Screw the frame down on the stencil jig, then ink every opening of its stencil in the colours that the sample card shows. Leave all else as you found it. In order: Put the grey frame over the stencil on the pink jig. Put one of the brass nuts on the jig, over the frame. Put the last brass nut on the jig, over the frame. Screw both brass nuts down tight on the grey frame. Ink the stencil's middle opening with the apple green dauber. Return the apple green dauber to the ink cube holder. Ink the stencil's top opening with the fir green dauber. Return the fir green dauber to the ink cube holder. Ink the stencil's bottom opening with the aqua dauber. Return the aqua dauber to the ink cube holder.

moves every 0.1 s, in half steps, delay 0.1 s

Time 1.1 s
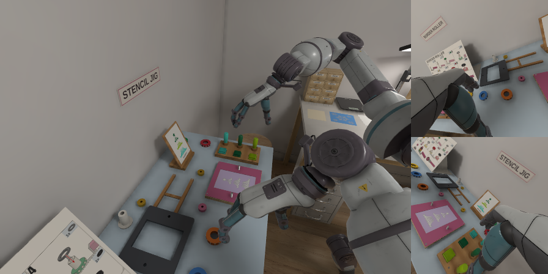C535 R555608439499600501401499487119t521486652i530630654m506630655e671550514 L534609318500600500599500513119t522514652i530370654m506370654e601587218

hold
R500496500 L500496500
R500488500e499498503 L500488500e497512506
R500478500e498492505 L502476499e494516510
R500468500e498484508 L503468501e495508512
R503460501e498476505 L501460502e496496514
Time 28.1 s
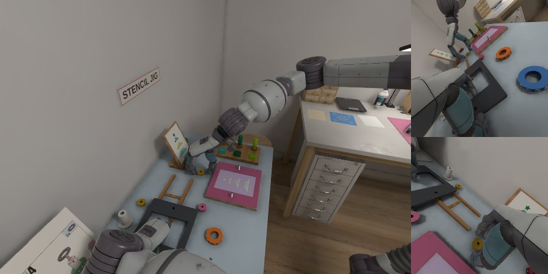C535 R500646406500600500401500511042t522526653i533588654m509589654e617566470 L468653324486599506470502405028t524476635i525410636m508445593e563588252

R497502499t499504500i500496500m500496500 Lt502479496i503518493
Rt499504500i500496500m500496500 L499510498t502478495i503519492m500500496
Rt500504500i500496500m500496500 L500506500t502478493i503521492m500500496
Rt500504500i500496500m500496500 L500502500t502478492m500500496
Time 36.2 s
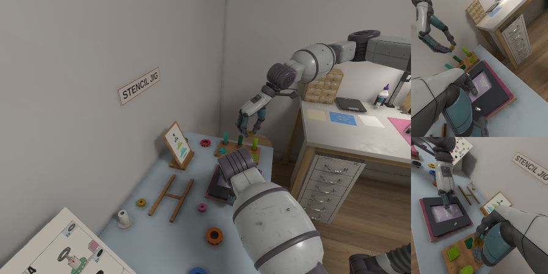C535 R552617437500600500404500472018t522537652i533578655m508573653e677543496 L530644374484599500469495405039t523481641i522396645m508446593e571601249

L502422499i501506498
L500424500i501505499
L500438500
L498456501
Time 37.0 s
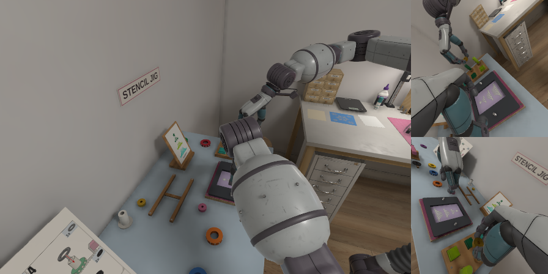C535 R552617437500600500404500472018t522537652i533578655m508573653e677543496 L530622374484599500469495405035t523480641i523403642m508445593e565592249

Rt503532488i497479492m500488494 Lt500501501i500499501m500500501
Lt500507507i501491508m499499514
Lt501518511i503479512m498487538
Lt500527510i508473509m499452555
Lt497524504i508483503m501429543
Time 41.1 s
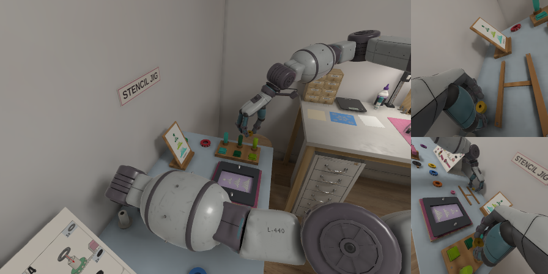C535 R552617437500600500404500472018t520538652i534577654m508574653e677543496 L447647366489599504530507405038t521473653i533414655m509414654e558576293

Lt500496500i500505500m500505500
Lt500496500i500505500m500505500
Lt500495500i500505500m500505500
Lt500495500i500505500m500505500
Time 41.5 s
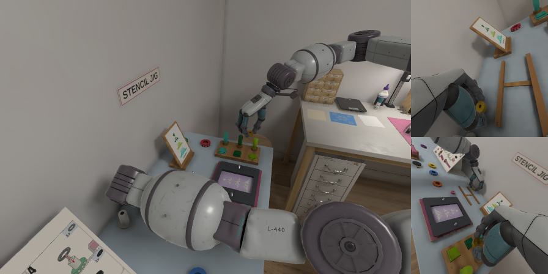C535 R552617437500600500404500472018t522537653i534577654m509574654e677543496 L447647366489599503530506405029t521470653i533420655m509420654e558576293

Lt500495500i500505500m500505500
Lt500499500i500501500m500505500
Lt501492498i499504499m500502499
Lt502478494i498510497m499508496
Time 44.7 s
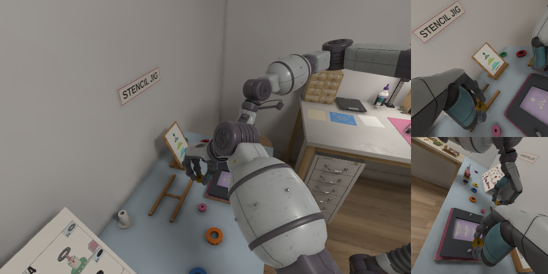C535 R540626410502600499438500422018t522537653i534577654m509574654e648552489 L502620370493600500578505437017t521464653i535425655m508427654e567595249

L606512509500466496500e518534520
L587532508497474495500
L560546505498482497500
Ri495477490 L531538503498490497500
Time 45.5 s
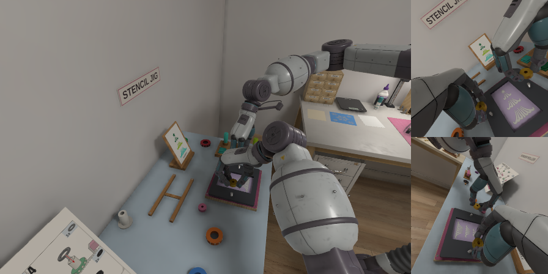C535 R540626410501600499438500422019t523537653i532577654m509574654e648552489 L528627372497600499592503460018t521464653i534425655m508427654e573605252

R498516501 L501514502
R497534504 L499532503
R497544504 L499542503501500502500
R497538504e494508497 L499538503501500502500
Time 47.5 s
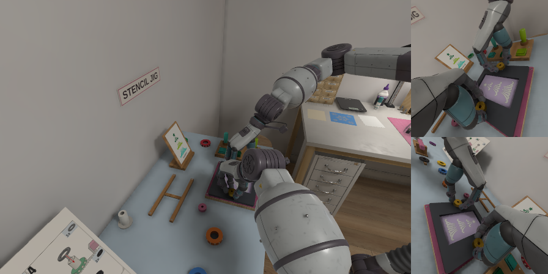C535 R540639410500600500405500469019t520536653i532577654m509574654e651557489 L528640373499600500551500414018t521464653i534425655m508427654e572599241

R502500499502534499500 L502500499499582498500
R502500499502534499500 L502500499499582498500
R502500499502536499500 L502500499499584498500
R502500499500536500500 L503500496499588498500
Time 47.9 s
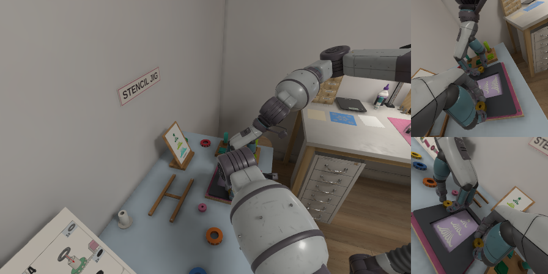C535 R540639410500600500400500493019t520536653i532577654m509574654e649559488 L528640373499600500495500400017t521464653i535425655m508426654e566590243

R502500499502538499500 L503500496499594498500
R502500499502542499500 L501500497497602499500
R502500499502546499500e469516485 L501500497497608499500e469464613
R502500499502546499500 L501500497496610500500e469444616
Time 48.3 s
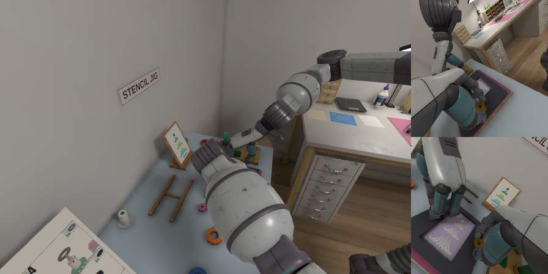C535 R540639410500600500402500520019t520536653i532577654m509574654e646563486 L528640373500600501435501424017t520464653i535426655m508426654e561587258

R502500499502546499500 L500500496497610502500
R501500497502546499500 L500500496497610502500e485444612
R501500497502546499500i498480492 L500500496497610502500e484426603
R501500497502544499500 L498500497497608502500t508464486i495522491e483406592
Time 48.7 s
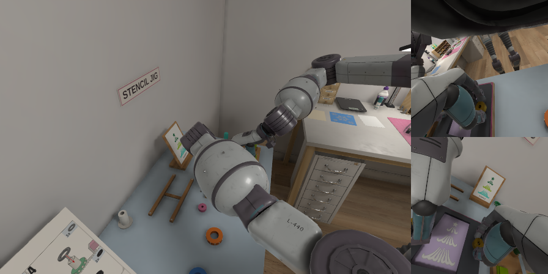C535 R540639411500600499414500551019t520536653i532577654m509574654e640567483 L528640373500600502400501493017t519464653i535426655m508426654e557577281

R501500497502538499500 L498500497497592502500e487410571
R501500497502522499500 L498500497497554502500
hold
hold
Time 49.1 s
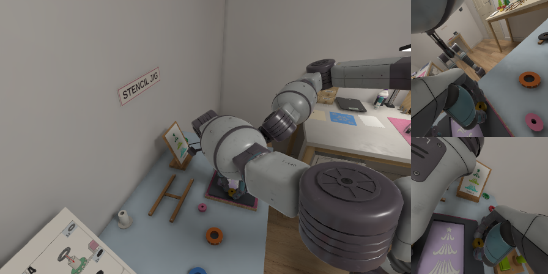C535 R540639411500600500430500571018t519537653i534576654m509574654e633571478 L529640373501600500415501552018t521464653i535426655m508426654e554562296

Rt507533488i496480492m499487494
Rt504520494i497488496m500492497 Lt504477493i497513495m500509496
R500500500499498498500t501503499i499498499m500499499 L499500498501496502500t501496499i499502499m500502499
R500498500t500499500i500501500m500501500 Lt500501500i500499500m500499500
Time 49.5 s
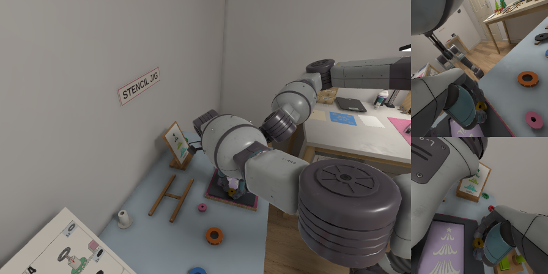C535 R540639410500600500430500571018t519537653i534576654m508574654e633571478 L529640373501600499415501553018t521465653i535426655m509426654e554562296

R500498500500496500500 L500500500501494502500
Rt499500500m500501500 L500500500t501500500i500499500m500499500
R500498500500496500500t500500499i500501500 L500500500501496502500i500499500
R500498500500480500500t500497500i500504500m501504500 L500500500500478500500t501503500i500496500m500497500e498500488
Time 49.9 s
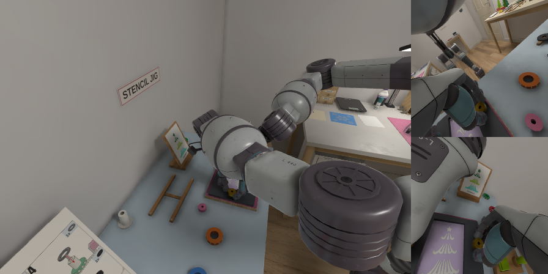C535 R540639411500600500428500570023t519534653i534578654m508576654e634570479 L529640373500600499414501551023t520468653i535424655m508424654e554562296

R499500498499438498500t501496500i500506500m501508500 L500500500500436500500t501504500i500492500m500492500
R500500500497406499500t502497501m501508500e571452545 L500500500500404500500i499493500m500491500e495522425
R501500502498396501500t502500500i499502500m500504500 L500500500503396501500t501500500i499496500m500495500
R501496502497402502500 L500498500503402501500t500497500m501499500e498522398
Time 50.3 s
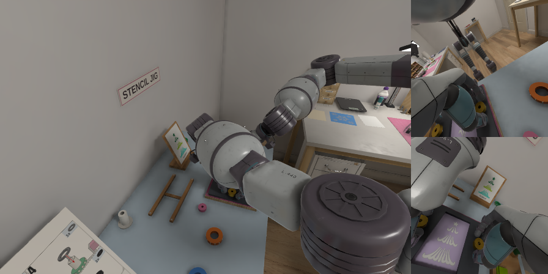C535 R540639410502600501408501539033t520531653i534584654m509583654e641565484 L528640373500600499401500516033t521471653i534417655m508417654e553564288

R500500500496414500500i499499501 L500500500502414499500m501501500
R497498502496428500500t501501500 L500500500503426498500m500501500e502514414
R498502501496434500500e508466509 L501502502503432498500
R499500503496436500500 L500498500503434498500
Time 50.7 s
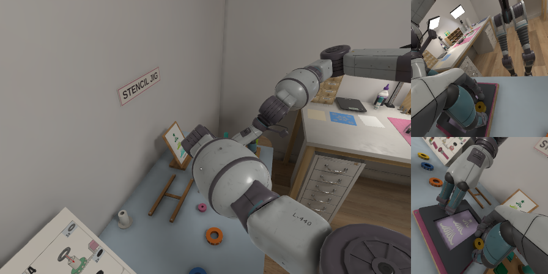C535 R540639410501600501402502478032t521532653i533584655m509584654e650558488 L528640373500600498410499456032t521468653i534416655m509416654e553567270

R499498503497440502500 L500496500504438500500
R498500501498442501500 L500500500503440501500e509502431
R498500501497442499500 L501500502503440501500
R497498502497440499500 L501498502503440501500e505482440
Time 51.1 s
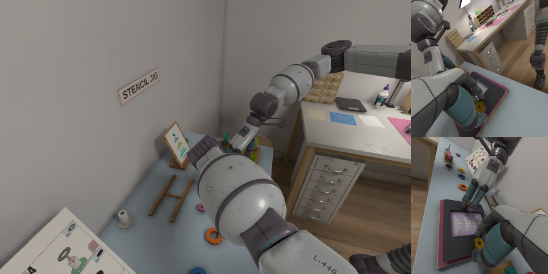C535 R540639410500600501421501439031t521532653i533583655m509584654e649553489 L528640373500600499438499422031t521468653i534416655m509416654e554568256

R498502501499438498500 L500500500502438499500e503468443
R499500498499436498500e468530484 L500498500503434501500
R499500498497434499500 L500500500503434501500
R502502499497436499500 L502500499503434501500
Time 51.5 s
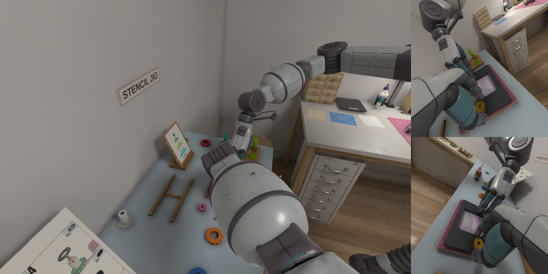C535 R540639410500600501454501411031t521532653i533583655m509584654e643556487 L528640373500600498477498403031t521468653i534416655m509416654e555562246

R499498498499436498500 L503496501503436501500e507486471
R499500498501438497500 L504496503503438501500e515528473
R497500499501438497500 L504500503502438499500e524572477
R500502500501430497500 L503502501502432499500e533606486
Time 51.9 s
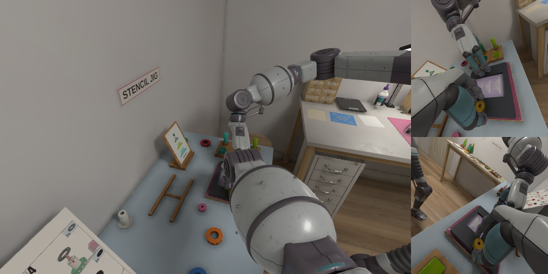C535 R540638410499600499498499400031t521532653i533583655m509584654e634560482 L528640373500600499522499402031t521468653i534416655m509416654e556560239

R500500500502420499500 L501498502501422502500e532600500
R500500500502414499500 L498498501500412504500
R500500500501406497500e419500445 L499498503500404504500
R500500500501400497500 L502500503499400503500
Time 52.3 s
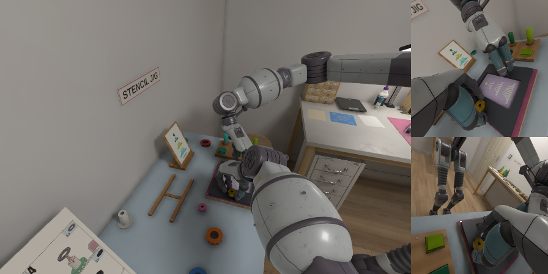C535 R540639410499600499550500413031t521532653i533583655m509584654e621562474 L528640372501600500569499427031t521468653i534416655m509416654e562578239

R499500498501426497500 L502498503499428503500
L501498502499466503500e499512531
hold
hold
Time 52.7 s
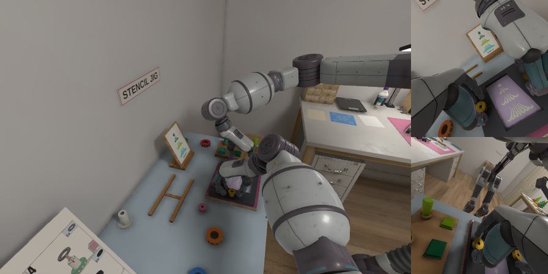C535 R540639410500600499585499447031t521532653i533583655m509584654e611562466 L528640373501600500595500469031t521468653i534416655m509416654e563586248

hold
hold
Rt500502500i500496499m500498500 L498500501500502500500t500497500i500504500m500502500
R501502502501502502500t500504500i500494499m500496500 Lt500495500i500506500m500505500
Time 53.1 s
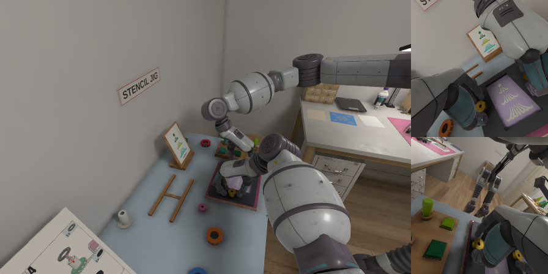C535 R540639410501600500585499447031t521532653i533583655m509584654e610562466 L528640373500600500595500469031t521468653i534416655m509416654e562586248

Ri500495500m500496500 L500502500500504500500t500495500i500506500
R500502500500504500500t500500501i500496500m500496500 Lt500500499i500506500m500505500
Rt500498500i500502500m500496500 L500502500500504500500i500501499m500505500
R500502500500510500500m500496500 L500502500500510500500t500501500i500501499m500505500
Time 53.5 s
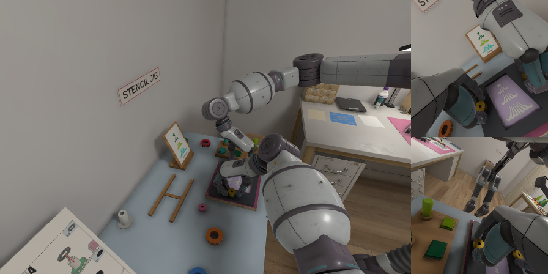C535 R540639410500600500584500446025t521534653i533578655m509580654e611562466 L528640373500600500594500467024t521466654i534421655m509421654e562586248

R500500500500544500500m500495500e527496524 L502502499500544500500t500499500i500503499m500499500
R501500502502582499500t501514497i499493499m500495498 L502502499500580500500t501486497i499510498m500504498
R499498503500594500500t503528492i499486496m499490495 L502500499502594499500t503474492i498515496m500510495
R501500502498590501500t504537487i498481494m499484492e575496552 L502500499501590497500t504465487i496521493m499516492e490444462
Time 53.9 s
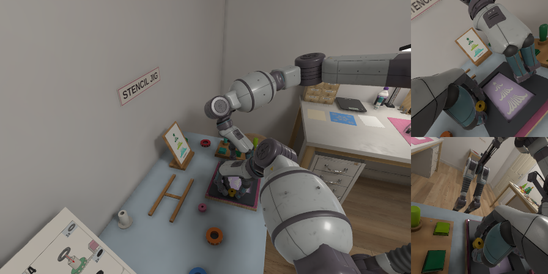C535 R540639410501600501565500424023t521535653i533579654m509577655e616562470 L528640373500600499581500441021t521465653i534422655m509423654e562582242

R501500502499584503500i498483494m499484492 L503500501501584497500e480428481
R501498502499576503500i497483494 L503498501503576498500e471408498
R503498501498568501500m499484493 L502498499503568498500e472416511
R503498501498564501500t506534486 L502498499501564497500e479446521
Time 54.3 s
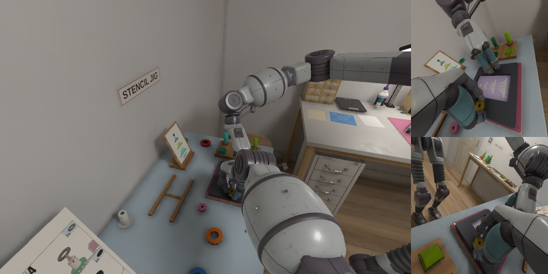C535 R540640410501600501511501401019t520538653i535577654m509576654e630560480 L528641373499600499533500406018t520462652i534423655m508424653e558568238

R503498501499564503500e553478530 L502498499499562498500
R503498501499566503500 L502498499499564498500
R502498499501568502500 L502498499501566497500
R502500499501568502500 L503498501502568499500e495526549
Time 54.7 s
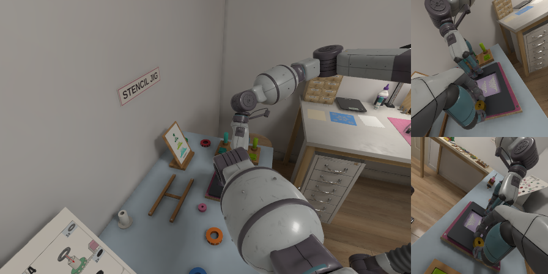C535 R540640410501600500465501406018t521538652i535578654m509576654e641557485 L528640373500600500489500401018t520462652i534423655m508424653e556563243

R502498499501564502500 L503498501500566500500
R503498498499562503500 L503498501498564501500
R503500498501560502500i496481493e527510508 L503498501497562499500
R503500496500560500500e527534503 L503498498497560499500
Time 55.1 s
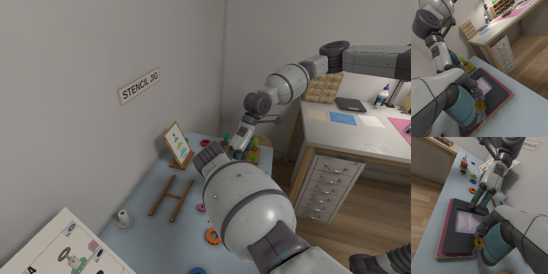C535 R540640410501600500427501432018t521538653i535578654m509575654e648554488 L528641373500600501445501416018t520462652i534423655m508425653e555568253

R503500496500564500500e526554497 L503498498498564501500e490494572
R503500496501568502500e518560492 L502498499498570501500
R503500496503572501500 L502498499498574501500
R501500497503580501500 L502498499498578501500e497486593
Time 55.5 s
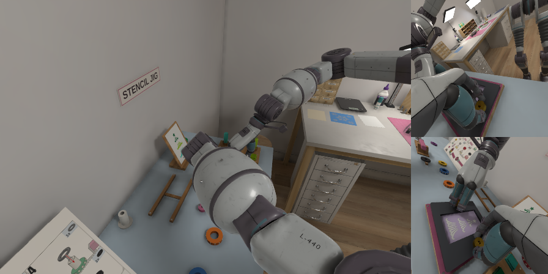C535 R540640410501600499404501471018t521538653i534578654m509575654e653563488 L528641373500600501414501449018t520462652i534423655m508425653e553568267

R501500497503588501500 L502498499497586502500
R501500497504594500500 L503498498497594502500e501474600
R501500497504604500500m499486494 L503500498497606502500
R499500498504602500500 L502498499497604502500t507467487i497520492m500513494e505472582
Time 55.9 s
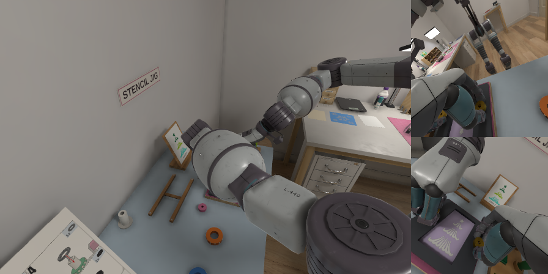C535 R540640410500600499405501530018t521538652i534578654m509575654e648572484 L528641373500600502400500506018t520463653i534423655m508425653e553565285

R499498498503566498500 L501498497497566502500
R499498498503526498500 L501498497497526502500
hold
hold
